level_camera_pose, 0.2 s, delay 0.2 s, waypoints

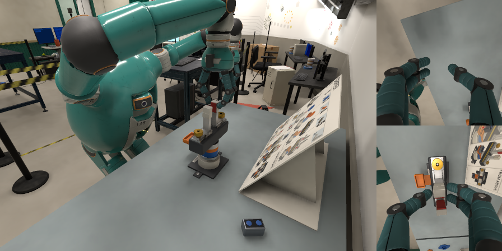R 75 209 507, 0 100 -3, 80 -2 -60, 26, tips 0 -22 145, 12 21 147, -12 21 147. L 196 270 905, 0 100 -1, 60 -1 -80, 32, tips 0 25 146, 12 -24 146, -12 -25 146. Base. Camera 433, -1 50 87, 100 2 0
R519552377500600497580498440026t500500500i500500500m500500500 L549568476500600499560499420032t500500500i500500500m500500500 B500500500

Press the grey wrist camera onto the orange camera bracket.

R522542367500600498563498422046t500487500i500512500m500513500 L549567476500600499560499420033m500499500
